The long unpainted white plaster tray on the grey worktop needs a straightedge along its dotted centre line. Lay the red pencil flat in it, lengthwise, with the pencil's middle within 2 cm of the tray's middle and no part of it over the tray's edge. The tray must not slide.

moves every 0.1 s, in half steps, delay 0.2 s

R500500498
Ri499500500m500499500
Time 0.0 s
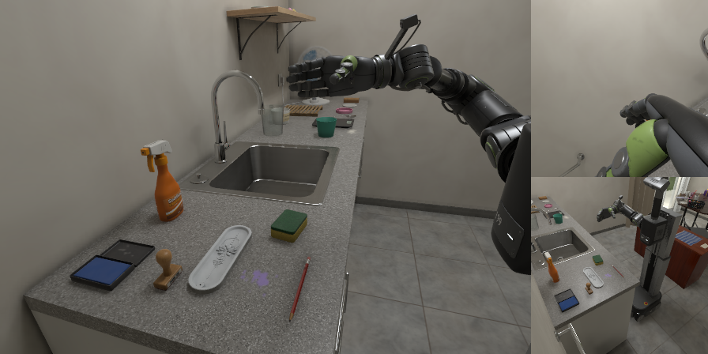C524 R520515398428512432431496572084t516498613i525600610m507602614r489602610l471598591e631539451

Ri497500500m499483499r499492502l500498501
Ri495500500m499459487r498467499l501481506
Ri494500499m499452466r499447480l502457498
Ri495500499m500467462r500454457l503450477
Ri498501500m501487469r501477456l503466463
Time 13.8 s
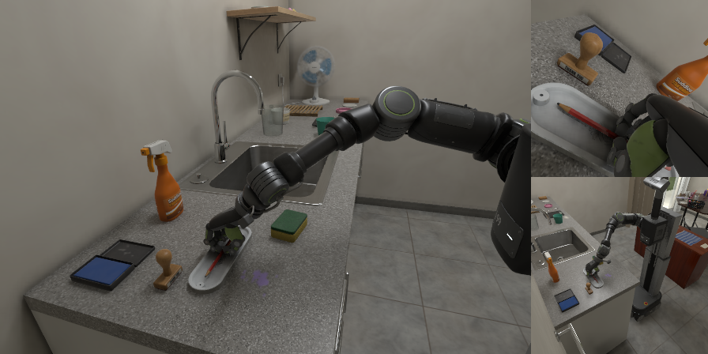C524 R469609389496600492411500545000t519539596i524556596m506551561r488547556l474546551e564538408

R502488500t500497500i501503500
R502480500500500502500t500497500i501503501
R506466499501500506500t499493501i499510502m500499504r500499504l500500502
R512450497500500510500t499495501i498509501m500499506r500499503l500499504
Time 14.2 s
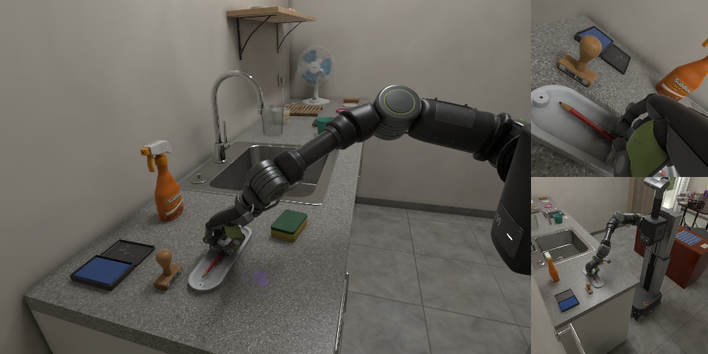C524 R469608389496600492411500545001t520537596i524558596m506551561r488547556l474546551e564537408

R522436499500500516500t499497501i497507500m500500507l501498504
R531430501499500523500t500501501m500500506r500498503l500499504
R539432501500500525500i498501500
R543440498500500525500r500499503
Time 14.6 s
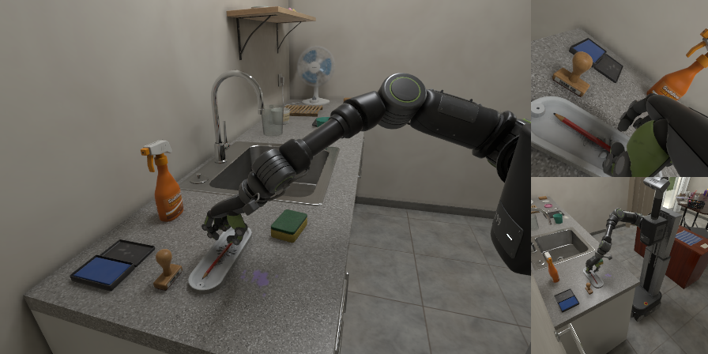C524 R470600388489599492411494545011t519531597i523567598m506550566r488547559l474545554e567530411

R536456498501500520500t500501500i499500500m500500501r500501503l500500502
R526470498499500515500
R514486499500500508500
hold
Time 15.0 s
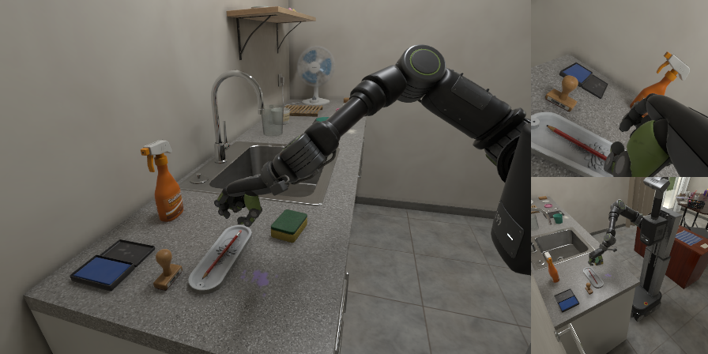C524 R477588389473596492413479545010t519533598i521568597m506550570r488545562l474544557e576518415

Re501496494
hold
hold
hold
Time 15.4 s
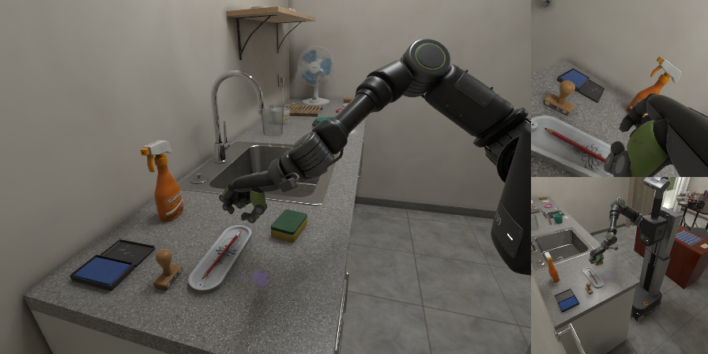C524 R479586389469595492414476545010t519533598i521568597m506550570r488546563l474544558e578517416

hold
hold
hold
hold
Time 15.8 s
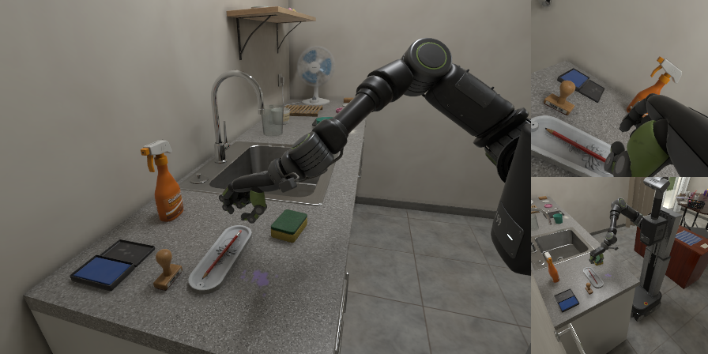C524 R479586389469595492414476545010t519533598i521568597m506550570r488546563l474544558e578516415

hold
hold
hold
hold
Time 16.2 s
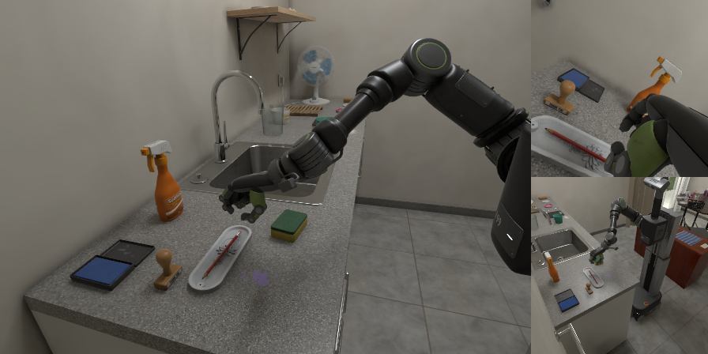C524 R479586389469595492414476545010t519533598i521568597m506550570r488546563l474544558e578516415

done
